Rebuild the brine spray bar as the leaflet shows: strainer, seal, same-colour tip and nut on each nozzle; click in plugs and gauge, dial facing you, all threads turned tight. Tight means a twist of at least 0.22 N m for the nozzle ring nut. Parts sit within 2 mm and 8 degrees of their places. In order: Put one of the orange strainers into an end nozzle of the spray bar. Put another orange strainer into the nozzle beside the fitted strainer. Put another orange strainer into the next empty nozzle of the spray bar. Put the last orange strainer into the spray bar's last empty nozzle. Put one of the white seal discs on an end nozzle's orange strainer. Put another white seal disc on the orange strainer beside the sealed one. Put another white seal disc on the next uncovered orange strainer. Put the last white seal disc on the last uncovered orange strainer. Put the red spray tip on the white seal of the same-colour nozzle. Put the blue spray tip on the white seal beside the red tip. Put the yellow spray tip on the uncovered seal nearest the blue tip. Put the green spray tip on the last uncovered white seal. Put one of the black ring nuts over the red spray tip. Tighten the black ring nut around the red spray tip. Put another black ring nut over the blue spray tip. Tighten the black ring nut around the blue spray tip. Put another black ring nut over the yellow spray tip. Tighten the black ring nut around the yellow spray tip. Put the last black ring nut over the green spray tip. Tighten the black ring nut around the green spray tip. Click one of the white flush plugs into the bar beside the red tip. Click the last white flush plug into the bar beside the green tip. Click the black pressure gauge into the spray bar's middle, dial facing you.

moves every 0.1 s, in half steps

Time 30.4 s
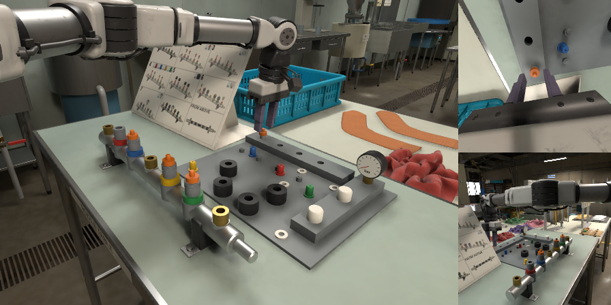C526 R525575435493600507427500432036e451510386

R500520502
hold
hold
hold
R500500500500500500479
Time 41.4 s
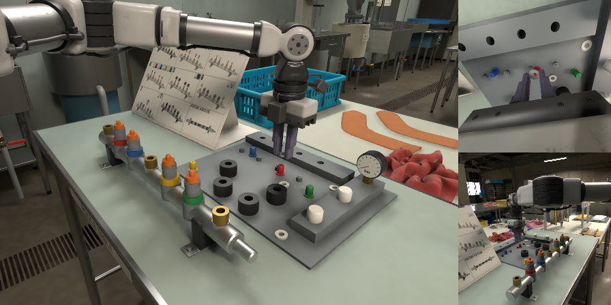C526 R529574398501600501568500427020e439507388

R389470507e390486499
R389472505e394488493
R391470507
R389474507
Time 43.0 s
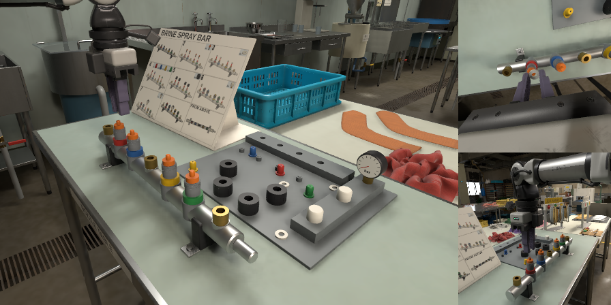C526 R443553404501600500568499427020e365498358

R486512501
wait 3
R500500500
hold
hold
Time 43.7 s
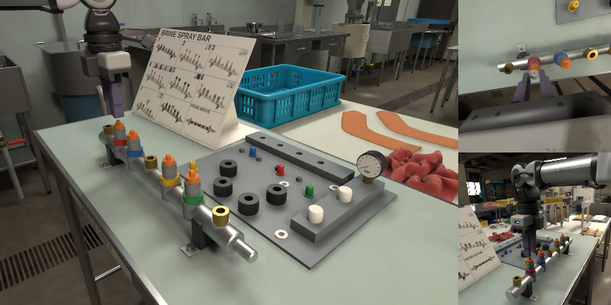C526 R442554404500600500568500427020e364499357

R500510500
R500518500
R500522500
R500518500
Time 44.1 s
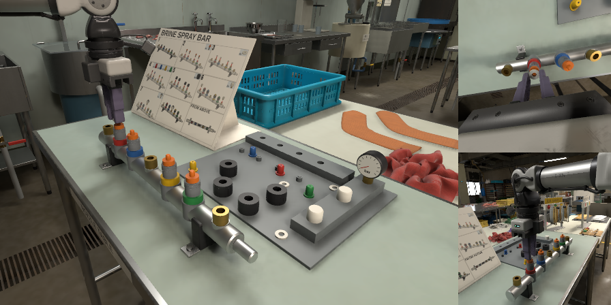C526 R442558404500600500568500427020e364500357

R500514500
R500512500
hold
hold
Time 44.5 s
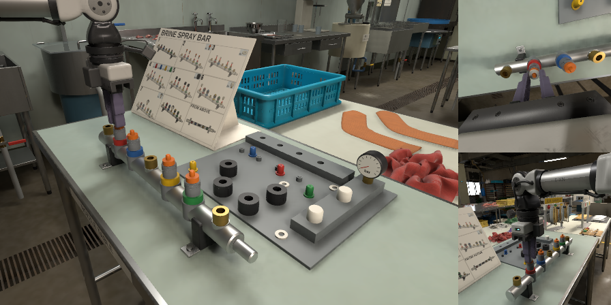C526 R442560404500600500568500427020e364501357

hold
R500500500500500500515
hold
hold
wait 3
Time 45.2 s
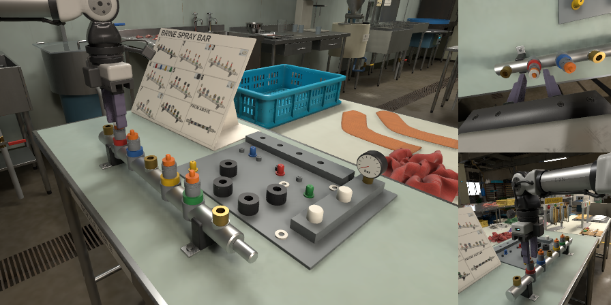C526 R442560404500600500568500427035e364501357

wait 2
R506482499
R517466496
R543470490
R570488485
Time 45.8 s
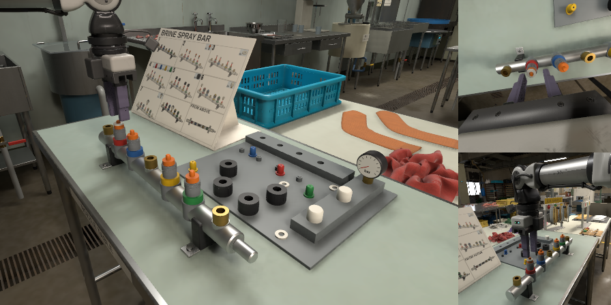C526 R445555403500600500568500427035e366498359

R594508481
R605522478
R609530477
R609532475
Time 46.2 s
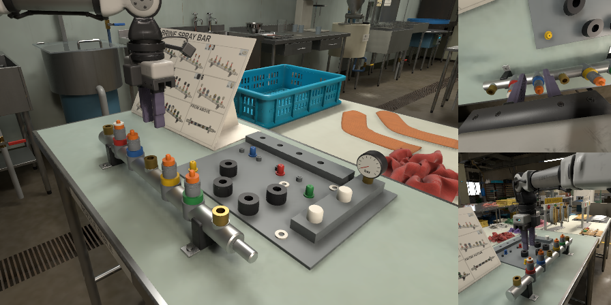C526 R465558399500600500568500427035e379498371

R609530477
R609530477
R609530477
R609530477e601518540
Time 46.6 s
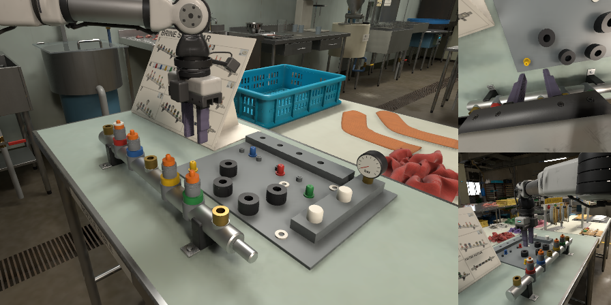C526 R487564394500600499568499427035e398501381

R609530477502500500500e603520534
R609530477e608520529
R609530477e606522523
R609530477
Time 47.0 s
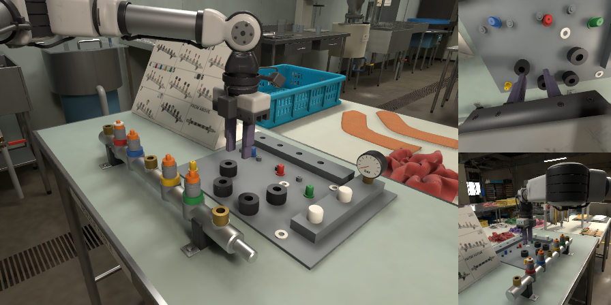C526 R510570389500600500568500427035e419505387

R605532476
R599534478
R574534485
R543534490
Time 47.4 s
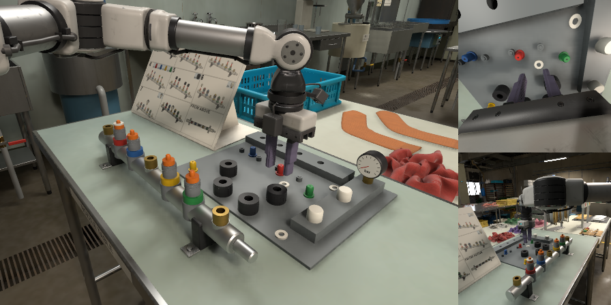C526 R528576385500600500568500427035e439509388

R516522498
hold
R500500500
hold
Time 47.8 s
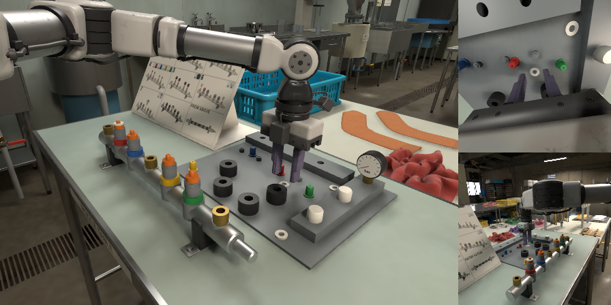C526 R531580384500600500568500427035e441510388

hold
hold
R500516500
R500530498
R498530498
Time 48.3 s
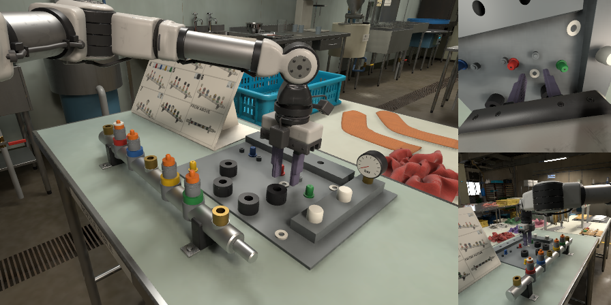C526 R531583384500600500568500427035e441512388

R498516500
R500504500
hold
hold
R500500500500500500480
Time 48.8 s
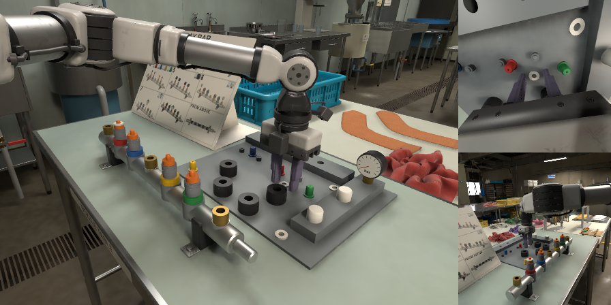C526 R531585384500600500568500427035e441513388

hold
hold
hold
hold
hold
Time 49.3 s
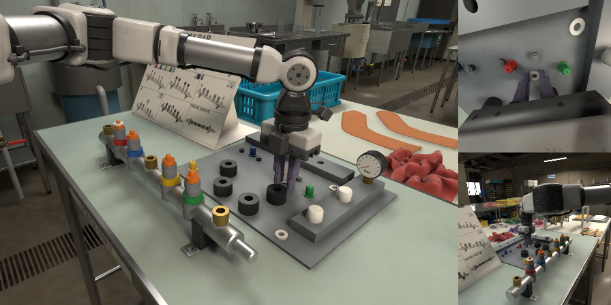C526 R531585384500600500568500427020e441513388

R494490501500500500493
R484474502
R459460504500500500504
R427456507
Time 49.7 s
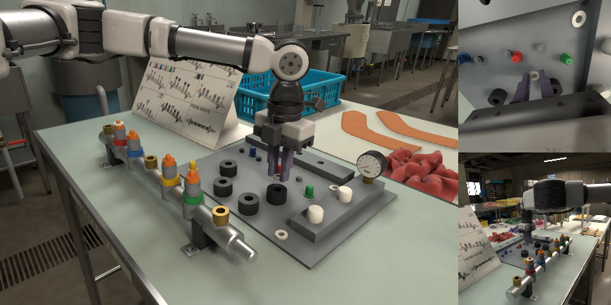C526 R528581384500600500568500427020e437510388

R405458509
R397458510
R395458508
R395460508
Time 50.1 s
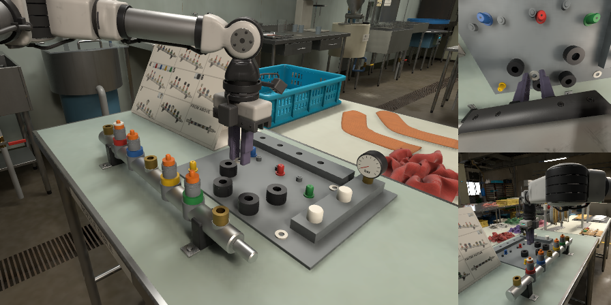C526 R505571386501600500568500427020e417504387

R395460510e394484473
R395460510
R395460510
R395460510
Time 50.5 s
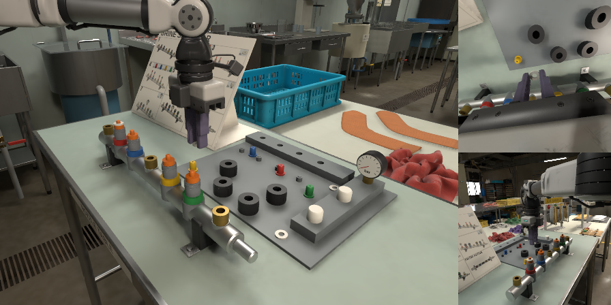C526 R484563388500600501568500427020e396500380

R395460510
R395460510
R397462508
R403466508
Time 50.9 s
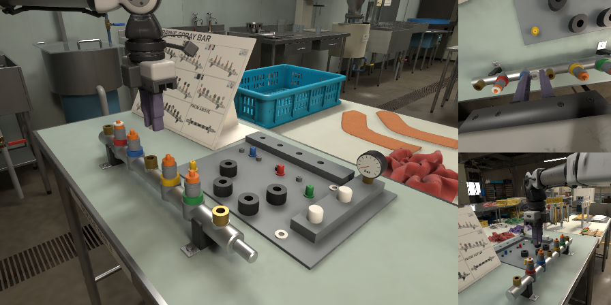C526 R462555390500600500568500427020e377496368

R423478506
R451498505
R476508502
R492508501
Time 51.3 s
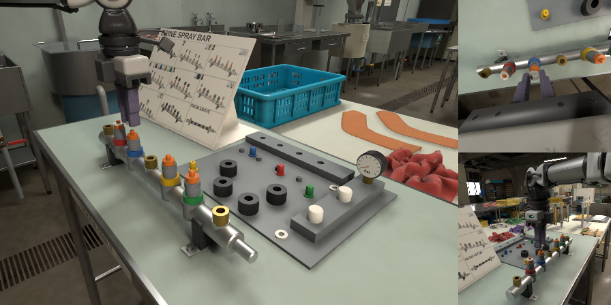C526 R453554391500600500568500427020e368496361

R498502500
hold
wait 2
R500510500
R500520500
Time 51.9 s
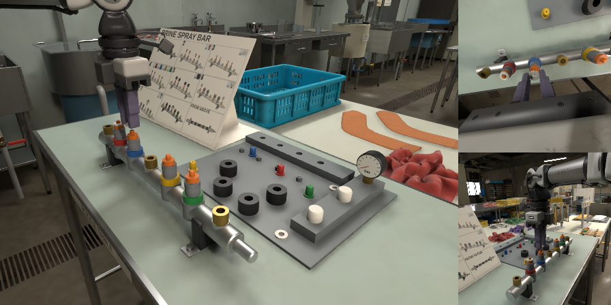C526 R453555391500600500568500427020e368496360

R502522500
R502518500
R502514500
R500512500
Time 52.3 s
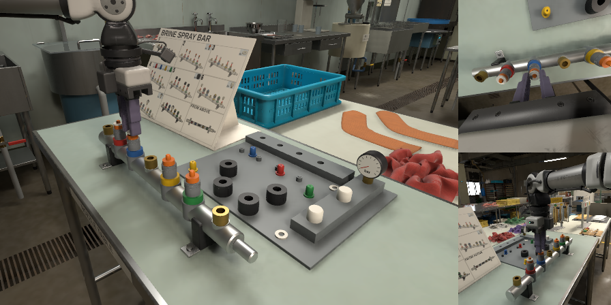C526 R453559391500600500568500427020e368498361

R500508500
hold
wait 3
R500500500500500500515
hold
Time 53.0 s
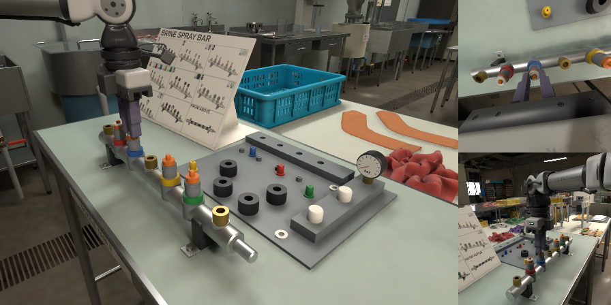C526 R453560391500600500568500427020e368499361

hold
hold
hold
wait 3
R504482496e504502502
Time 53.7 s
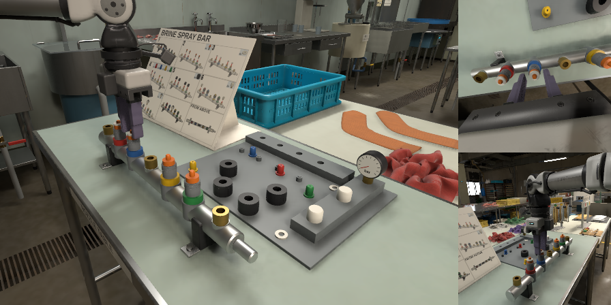C526 R453560391500600500568500427035e368499361

R515466491e506488505
R541470476e522486520
R566490458
R586514446
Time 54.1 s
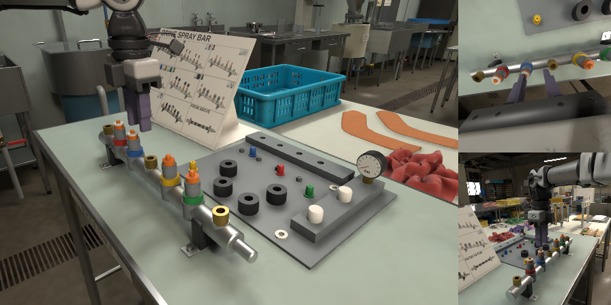C526 R461555386500600501568500427035e373497365

R594528441
R597534439
R597534437
R597534439
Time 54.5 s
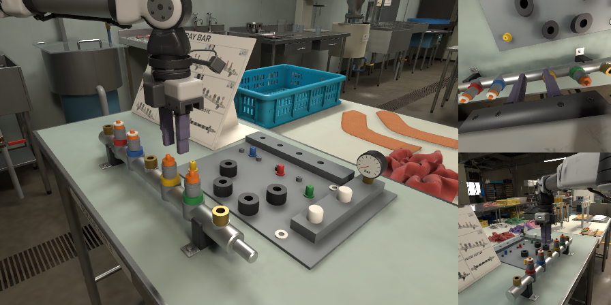C526 R480561374500600500568500427035e390497377

R597534439
R597532439
R597534437e615520536
R597534437e624526526
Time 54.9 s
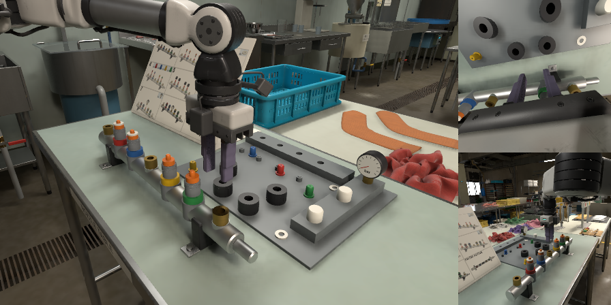C526 R499568362500600500568500427035e413499386

R597534439e623528518
R596534441
R590536445
R567538456
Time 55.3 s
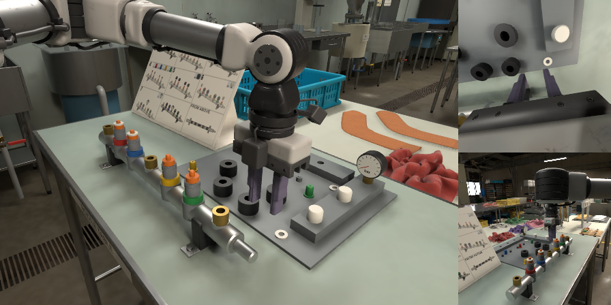C526 R516574351500600500568500427035e438505388

R541536474
R517522490
R504508498
hold
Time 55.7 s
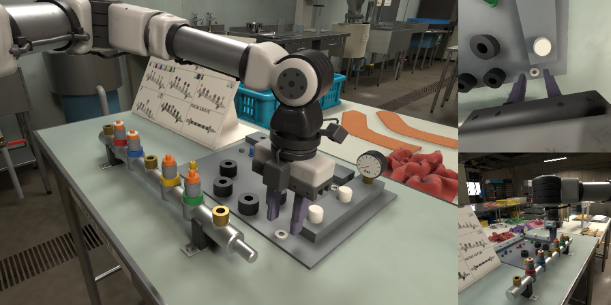C526 R524580346500600500568500427035e445507387

hold
hold
R498518498
R496532498
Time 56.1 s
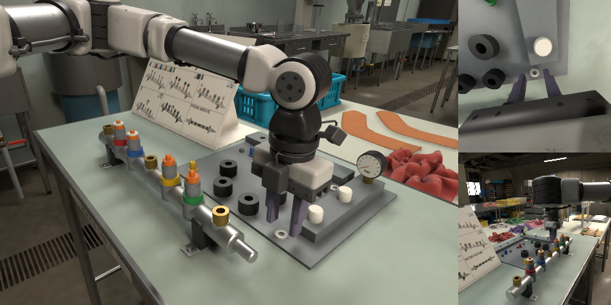C526 R524582346500600500568500427035e444508387

R496532498
R500516500
R500506500
hold
hold
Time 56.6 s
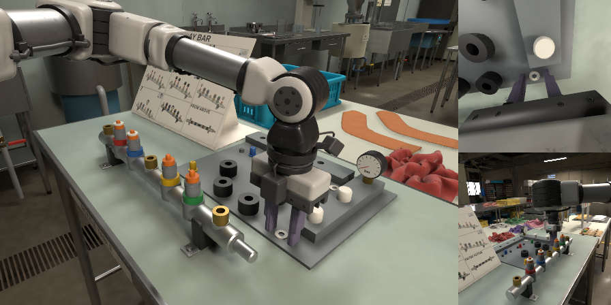C526 R523585346500600500568499427035e444510387

hold
R500500500500500500480
hold
hold
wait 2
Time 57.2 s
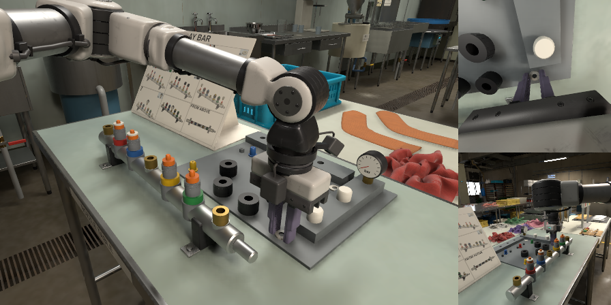C526 R523585346500600500568499427020e444510387

hold
R498496502
R490478503500500500494
R479456508
R458438516
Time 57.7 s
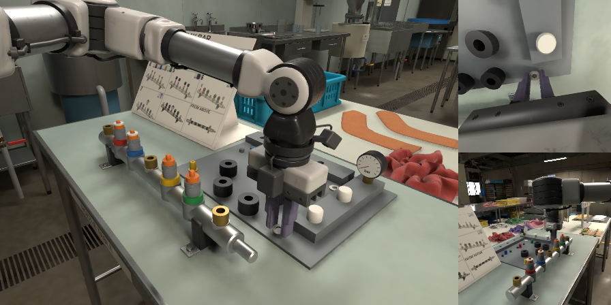C526 R522581346501600500568499427019e442507388

R437428526
R423424530
R418426532
R416428532e395470486
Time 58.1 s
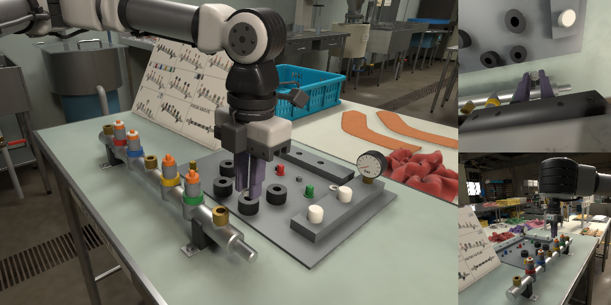C526 R507566352501600500568499427019e424499387

R416432532
R412438533
R408446535
R408466533
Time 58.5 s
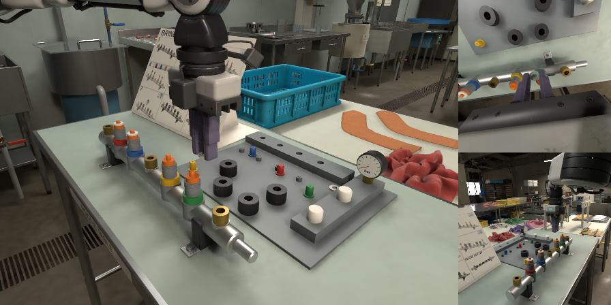C526 R490553359501600500568500427019e402494382

R416488532
R439510524
R462520514
R483516506
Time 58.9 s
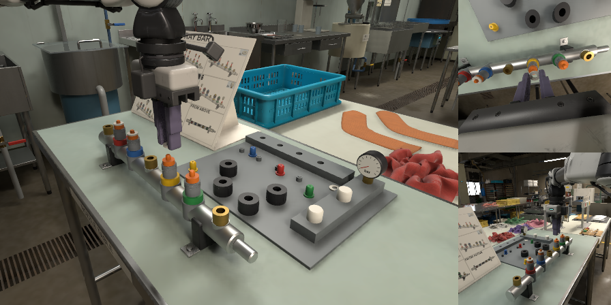C526 R477554364500600500568500427019e386496375

hold
hold
hold
hold
R502510500
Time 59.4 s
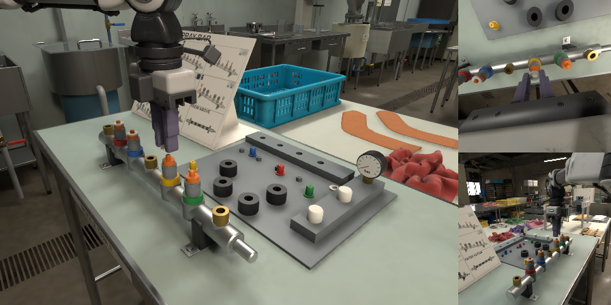C526 R476554364500600500568500427019e386496374

R502520500
R502522500
R500518500
R500514500
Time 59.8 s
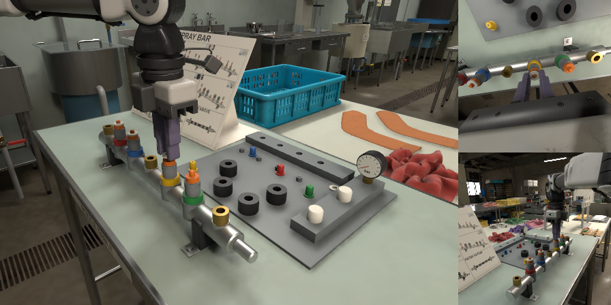C526 R476559364500600500568500427019e386497375

R500512500
R500508500
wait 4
R500500500500500500512
hold
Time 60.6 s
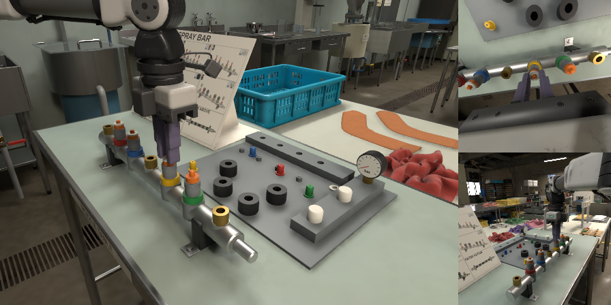C526 R476560364500600500568500427019e386498375

hold
hold
hold
hold
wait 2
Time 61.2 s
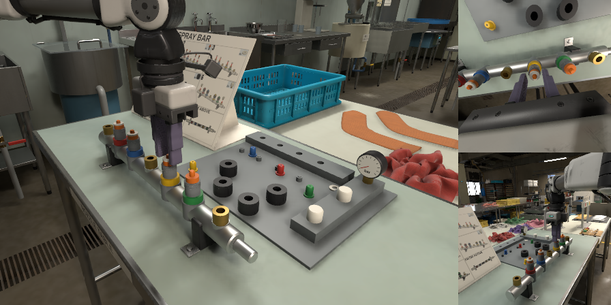C526 R476560364500600500568500427031e386498375

R506482501500494500500
R516466504500488500500
R541470512500478500500
R568488519500468500500e571490533
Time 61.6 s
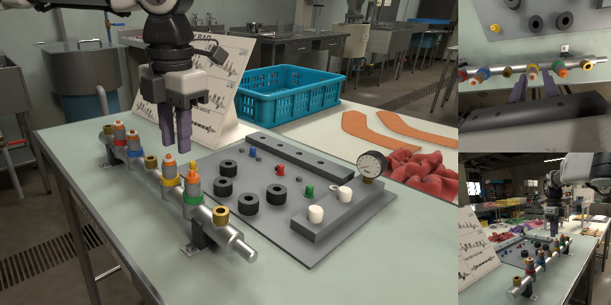C526 R482555365500600500576500435031e390495377

R592510525500454500500e594498542
R602524528500444500500
R605530531500436500500
R605530531502432500500
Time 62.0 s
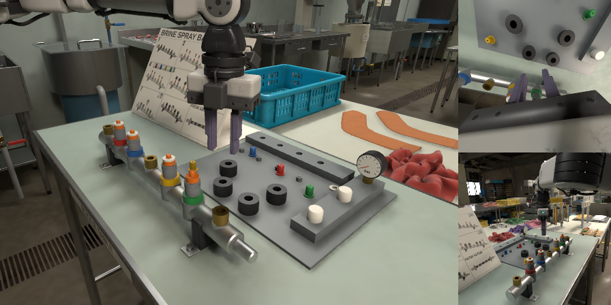C526 R499558370500600499593500463031e410495384

R605532531502430500500
R607532531502430500500
R608532529502428500500
R606532529502430500500
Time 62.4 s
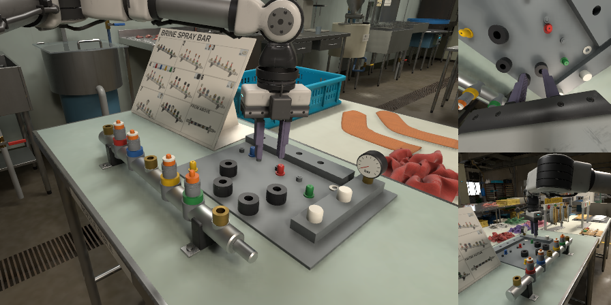C526 R523565377499600500598501518031e432497387

R605532531502432498500
R605530533502438498500
R605532531502444498500
R598534528502452498500
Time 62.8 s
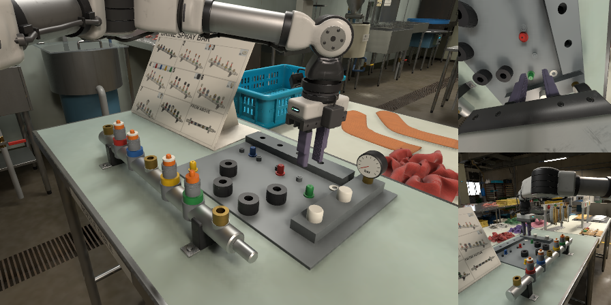C526 R545572383500600500583500556031e452501385

R570538521502468500500
R541534512500484500500
R518524506500494498500
hold
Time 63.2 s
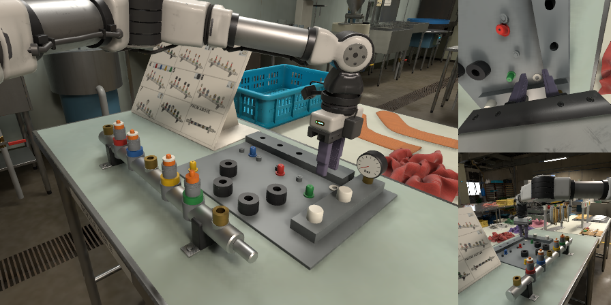C526 R553577385500600500576500565031e463505383

hold
hold
hold
R502502504500500500469
R503504506
